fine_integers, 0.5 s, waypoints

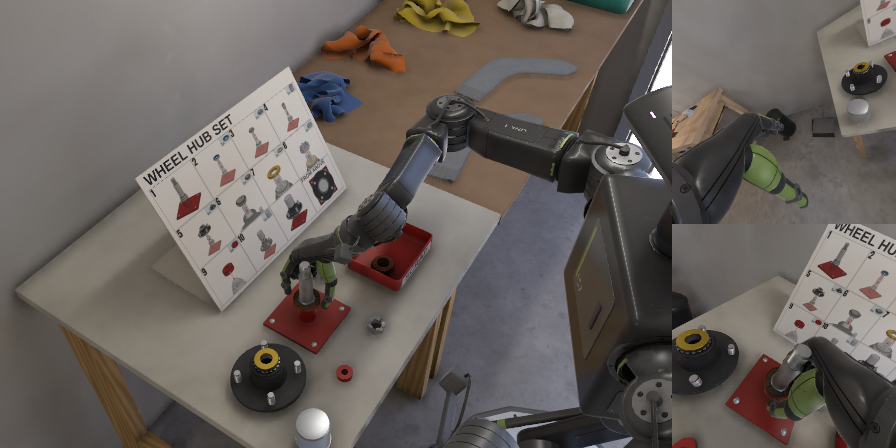R 546 -54 66, 9 29 -95, 96 -29 0, 39, tips 15 10 124, 15 84 126, 6 43 74, -10 40 66, -22 39 59. L 400 361 224, 0 0 -100, -100 0 0, 96, tips 15 12 123, 21 -106 124, 4 -106 125, -13 -107 122, -28 -104 102. Base. Camera 388 635 989, 10 -68 -72, -99 -15 0
54572,-5358,6646,-23531,-17530,-3665,3881,1520,961,12439,1526,8371,12558,610,4313,7386,-997,4013,6591,-2166,3863,5928,40047,36127,22396,22195,-22194,-7,9600,1502,1197,12309,2112,-10565,12424,399,-10618,12530,-1256,-10691,12154,-2815,-10437,10222,0,0,0

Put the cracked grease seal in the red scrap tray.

54560,-5389,6623,-23476,-17614,-3677,2172,1521,2159,12438,1526,7171,12558,664,4349,7342,-1008,4016,6523,-2091,3874,5827,40049,36184,22379,22206,-22202,-12,9600,1501,1196,12309,2112,-10565,12424,399,-10618,12530,-1256,-10691,12154,-2815,-10437,10222,-12,-3,-4
